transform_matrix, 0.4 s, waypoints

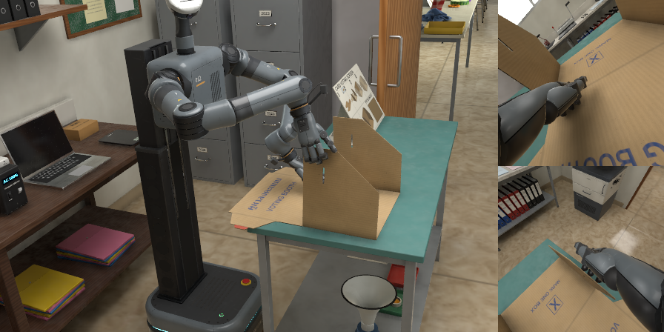R 594 -116 267, 26 53 -81, 27 -84 -46, 0, tips 67 95 80, 27 81 105, 6 85 111, -16 79 106. L 459 83 2, 3 1 -100, -98 -20 -3, 0, tips 66 -95 79, 27 -81 105, 6 -85 110, -16 -80 106. Base. Camera 1085 -1610 937, -41 81 -41, 90 43 -7
right matrix: 0.925 0.275 0.262 0.594 0.101 -0.843 0.529 -0.116 0.366 -0.463 -0.807 0.267; gripper: 0.000; thumb: 0.067 0.095 0.080; index: 0.027 0.081 0.105; middle: 0.006 0.085 0.111; ring: -0.016 0.079 0.106
left matrix: 0.201 -0.979 0.031 0.459 -0.980 -0.201 0.009 0.083 -0.003 -0.032 -0.999 0.002; gripper: 0.000; thumb: 0.066 -0.095 0.079; index: 0.027 -0.081 0.105; middle: 0.006 -0.085 0.110; ring: -0.016 -0.080 0.106
base: 0.000 0.000 0.000

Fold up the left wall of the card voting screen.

right matrix: 0.916 0.325 0.235 0.622 0.146 -0.816 0.559 -0.032 0.374 -0.477 -0.795 0.215; index: 0.027 0.081 0.104
left matrix: 0.197 -0.980 -0.002 0.459 -0.980 -0.197 -0.001 0.083 0.001 0.003 -1.000 -0.008; thumb: 0.067 -0.094 0.079; index: 0.027 -0.081 0.104; middle: 0.006 -0.095 0.117
